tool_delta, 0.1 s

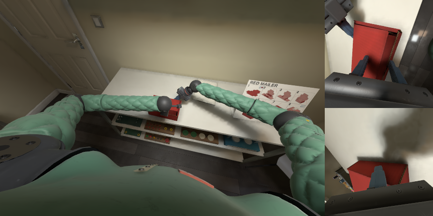R 107 702 585, -63 78 6, 73 61 -29, 0. L 34 651 450, 12 89 44, -24 46 -86, 56. Base. Head 12 54. Camera 760, 0 82 58, 100 0 0

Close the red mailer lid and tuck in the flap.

R500500500500500500501 L501506502482500500499 B500500500 E500499
